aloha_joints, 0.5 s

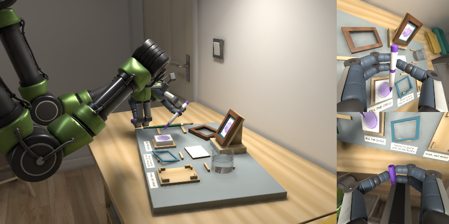R joints -26 17 108 53 -103 126, 453 85 993, -7 20 -98, 22 -95 -21, 7, tips 0 -13 129, 12 11 130, -12 12 130. L joints 20 7 99 81 -86 67, 622 203 976, 67 -44 -59, -13 -86 49, 6, tips 0 12 128, 12 -11 129, -12 -10 130. Torso joints 639. Base. Camera 384 -812 1310, 17 94 -30, 98 -18 -2
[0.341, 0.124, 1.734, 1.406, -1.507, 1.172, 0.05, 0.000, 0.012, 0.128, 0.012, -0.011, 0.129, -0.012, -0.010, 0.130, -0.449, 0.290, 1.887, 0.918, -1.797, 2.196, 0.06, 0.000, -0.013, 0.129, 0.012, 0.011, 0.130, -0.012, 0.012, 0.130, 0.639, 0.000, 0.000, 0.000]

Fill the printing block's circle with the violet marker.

[0.322, 0.173, 1.675, 1.494, -1.544, 1.292, 0.00, 0.000, 0.002, 0.123, 0.012, -0.001, 0.124, -0.012, -0.002, 0.126, -0.450, 0.274, 1.907, 0.904, -1.773, 2.166, 0.00, 0.000, -0.006, 0.126, 0.012, 0.006, 0.128, -0.012, 0.008, 0.129, 0.639, 0.000, 0.000, 0.000]
